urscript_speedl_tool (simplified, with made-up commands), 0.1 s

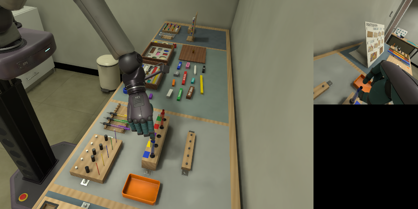R 12 487 435, 28 95 -16, 6 -18 -98, 8, tips 15 30 125, 16 63 126, 7 43 74, -10 40 66, -21 39 60. Base. Camera 649, 3 64 77, 100 -5 0

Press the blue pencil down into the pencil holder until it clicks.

speedl(in_tool([-0.004, -0.001, -0.007, 0.00, -0.15, -0.07]), a=5)
rq_move(233)
set_thumb([0.000, 0.000, 0.000])
set_index([0.000, 0.000, 0.000])
set_middle([0.000, 0.000, 0.000])
set_ring([0.000, 0.000, 0.000])
set_little([0.000, 0.000, 0.000])
set_base([0.000, 0.000, 0.00])
